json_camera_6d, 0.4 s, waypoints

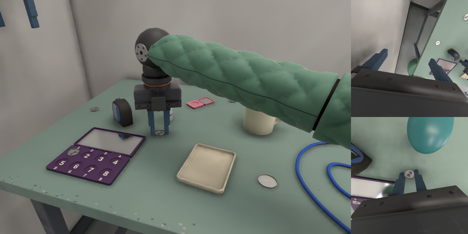R -42 33 596, 1 87 49, 99 -6 9, 25. L -447 -265 635, 1 87 49, 97 11 -23, 110. Camera 1131, -1 -87 -49
{"right": {"position": [-0.042, 0.033, 0.596], "rotation": [-0.107, -0.485, 0.868, 0.994, -0.063, 0.088], "gripper": 0.025}, "left": {"position": [-0.447, -0.265, 0.635], "rotation": [0.254, -0.473, 0.844, 0.967, 0.115, -0.227], "gripper": 0.110}}

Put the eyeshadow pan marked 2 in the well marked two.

{"right": {"position": [-0.048, 0.026, 0.589], "rotation": [-0.112, -0.484, 0.868, 0.994, -0.064, 0.092], "gripper": 0.022}, "left": {"position": [-0.447, -0.265, 0.635], "rotation": [0.254, -0.474, 0.843, 0.967, 0.114, -0.227], "gripper": 0.110}}
